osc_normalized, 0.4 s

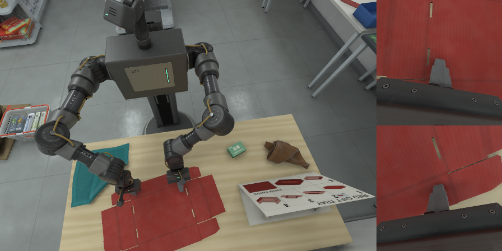R 602 -182 17, 19 1 -98, 0 -100 -1, 0. L 620 61 19, 55 2 -83, 1 -100 -2, 0. Base. Camera 756 98 995, -45 5 -89, 15 99 -2

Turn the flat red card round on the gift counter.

[0.027, 0.017, 0.000, 0.003, -0.026, -0.010, 1.00, -0.177, 0.020, 0.000, 0.003, 0.028, -0.008, 1.00, 0.000, 0.000, 0.000]
